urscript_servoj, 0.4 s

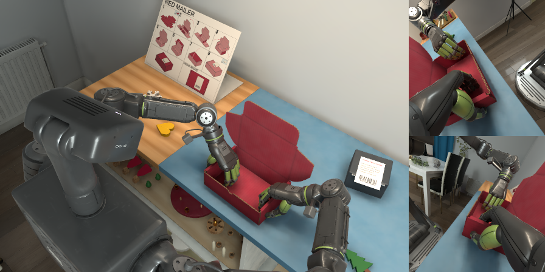R joints 58 37 -61 67 119 -85 -66, 463 -149 896, -34 23 -91, -1 97 25, 4, tips 19 41 121, 20 60 125, 4 60 124, -13 59 121, -28 60 109. L joints 74 29 -86 81 104 -64 -43, 470 52 882, -13 9 -99, 0 100 9, 49, tips 15 -14 124, 21 -78 125, 4 -79 125, -12 -79 121, -28 -81 109. Torso joints 437. Base. Camera -141 -454 1893, 51 47 -72, 68 -74 0
servoj([1.0177, 0.6489, -1.0701, 1.1735, 2.0707, -1.4820, -1.1436]) # right
rq_move(245) # right
set_thumb([0.019, 0.041, 0.121]) # right
set_index([0.020, 0.060, 0.125]) # right
set_middle([0.004, 0.060, 0.124]) # right
set_ring([-0.013, 0.059, 0.121]) # right
set_little([-0.028, 0.060, 0.109]) # right
servoj([1.2934, 0.5113, -1.5068, 1.4153, 1.8167, -1.1118, -0.7495]) # left
rq_move(124) # left
set_thumb([0.015, -0.014, 0.124]) # left
set_index([0.021, -0.078, 0.125]) # left
set_middle([0.004, -0.079, 0.125]) # left
set_ring([-0.012, -0.079, 0.121]) # left
set_little([-0.028, -0.081, 0.109]) # left
set_torso([0.437])
set_base([0.000, 0.000, 0.0000])

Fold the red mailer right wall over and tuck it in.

servoj([1.0901, 0.5473, -1.1500, 1.0303, 2.0212, -1.5936, -1.0331]) # right
rq_move(255) # right
set_thumb([0.019, 0.061, 0.113]) # right
set_index([0.020, 0.044, 0.119]) # right
set_middle([0.005, 0.055, 0.121]) # right
set_ring([-0.013, 0.056, 0.120]) # right
set_little([-0.027, 0.058, 0.109]) # right
servoj([1.2938, 0.5066, -1.5076, 1.4107, 1.8174, -1.1125, -0.7493]) # left
rq_move(165) # left
set_thumb([0.015, -0.021, 0.124]) # left
set_index([0.021, -0.079, 0.125]) # left
set_middle([0.005, -0.080, 0.126]) # left
set_base([0.000, 0.000, -0.0003])
